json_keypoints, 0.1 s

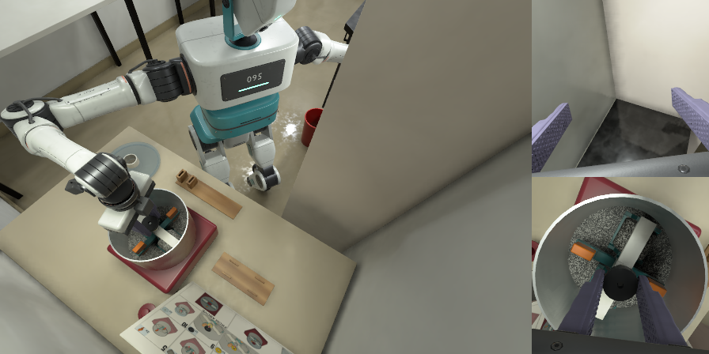R 375 -410 972, -1 0 -100, -75 66 0, 41. L 393 392 1137, 72 -46 -52, -50 -86 6, 128. Base. Camera 682 -284 1627, -40 29 -87, 46 89 8
{"right": {"points": [375.7, -410.3, 1092.3, 397.9, -430.4, 972.2, 352.3, -390.2, 972.5]}, "left": {"points": [306.5, 446.7, 1199.4, 356.0, 328.2, 1141.4, 430.5, 455.8, 1133.0]}, "base": [0.0, 0.0, 0.000]}

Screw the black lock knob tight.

{"right": {"points": [375.7, -410.3, 1092.3, 403.1, -435.8, 972.2, 347.1, -384.9, 972.5]}, "left": {"points": [306.7, 446.7, 1199.3, 356.2, 328.2, 1141.2, 430.7, 455.9, 1132.9]}}
